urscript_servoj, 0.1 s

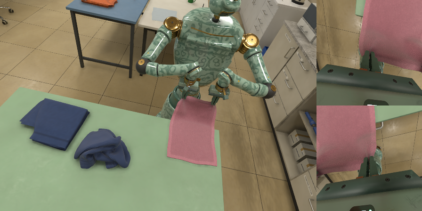R joints 68 26 -72 122 120 -137 140, 365 -76 929, 2 -1 -100, 0 -100 1, 5. L joints 67 32 -70 126 120 -136 136, 364 110 927, 2 1 -100, -1 -100 -1, 4. Torso joints 320. Base. Camera 1242 -218 1756, -68 0 -74, -16 98 14
servoj([1.1922, 0.4467, -1.2554, 2.1271, 2.0981, -2.3980, 2.4508]) # right
rq_move(244) # right
servoj([1.1638, 0.5620, -1.2214, 2.1945, 2.0907, -2.3781, 2.3758]) # left
rq_move(246) # left
set_torso([0.320])
set_base([0.000, 0.000, 0.0000])

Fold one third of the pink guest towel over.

servoj([1.2088, 0.4429, -1.2470, 2.1030, 2.1294, -2.3961, 2.4371]) # right
rq_move(241) # right
servoj([1.1809, 0.5598, -1.2142, 2.1737, 2.1206, -2.3759, 2.3636]) # left
rq_move(255) # left
set_base([0.000, 0.000, 0.0001])
